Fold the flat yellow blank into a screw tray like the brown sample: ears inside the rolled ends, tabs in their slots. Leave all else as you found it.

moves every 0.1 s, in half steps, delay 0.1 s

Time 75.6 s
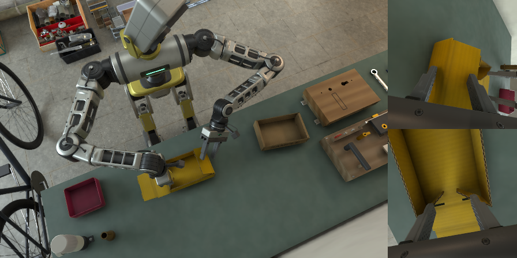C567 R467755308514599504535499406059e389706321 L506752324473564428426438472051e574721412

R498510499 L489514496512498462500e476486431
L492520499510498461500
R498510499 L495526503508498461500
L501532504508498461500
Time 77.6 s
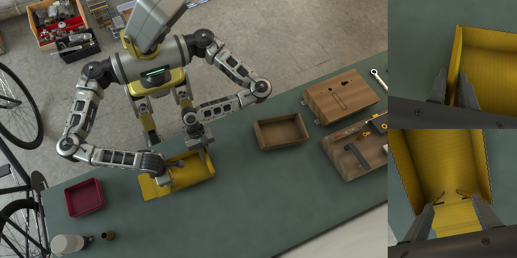C567 R468755308514599504535499406063e390706321 L508762326532576444407514466018e558716382

L501500498500500500495
hold
hold
hold
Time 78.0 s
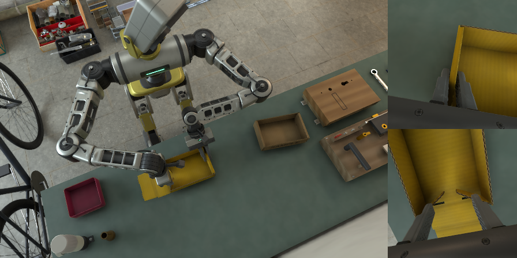C567 R467755308514599504535499406063e390706321 L508762326531576443407513466012e558716382

hold
R504494499503500499493
R515476499504498493464
R546468500508496482500 L500502500
R573468500511492472482
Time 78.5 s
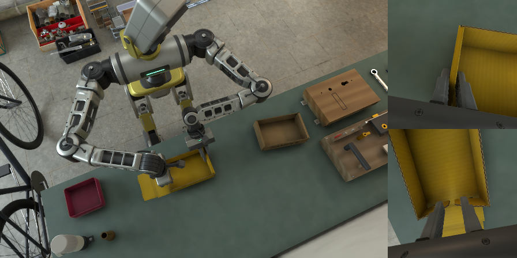C567 R470752308517598506536500407027e390705321 L508762326531576443407513466012e558716383

R589482503514488469500
R594492507514486469491
R599498511514484471500
R604500517512482475500
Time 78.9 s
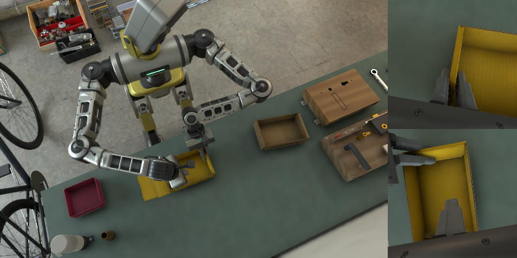C567 R489748309537591519544501410000e399709320 L508762326531576443407513466012e558716383

R605504521511482480500
R595508524506484487500
R563518518502488492500
R531528508
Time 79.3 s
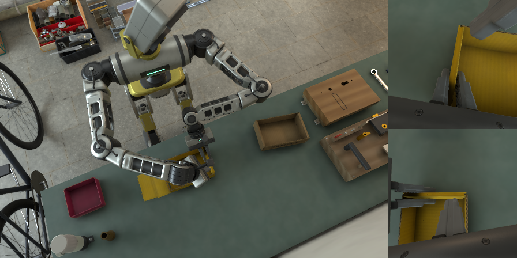C567 R509749314544584530555500417000e416713323 L508762326531576443407512466012e558716383

R508532501
R502524501
R498518499
hold
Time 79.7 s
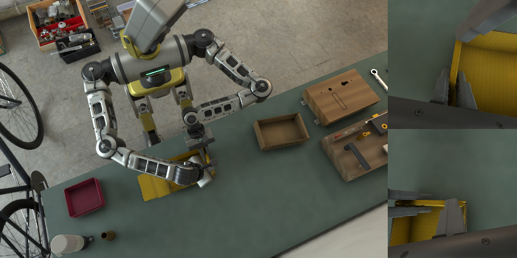C567 R512753314546584530556499417000e420715324 L508762326531576443407513466012e558716383

hold
R498520499 L504500499
L508502501
R498522499
L508504501501498496510
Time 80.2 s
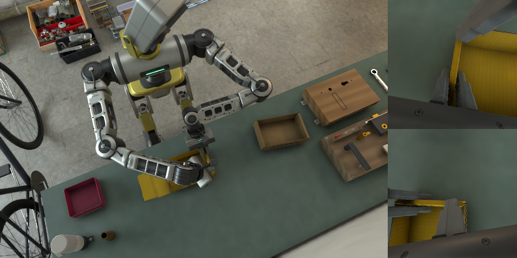C567 R512753314547583530556499417000e420715324 L508762326531576443407512466013e559716383

R496524499 L506504500501498496506
R498522499501500504500 L503504499
R498524499
R498526499 L501504498
